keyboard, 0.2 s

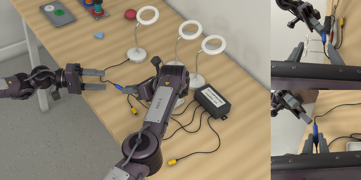R 13 1024 944, -76 53 38, 58 30 75, 13. L -75 1009 970, 100 -4 -7, 4 100 3, 60. Camera 1106, 3 74 68, 100 -4 0

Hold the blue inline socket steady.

R> a9 f14 s1 i4 l3 x13 L> a20 r17 w14
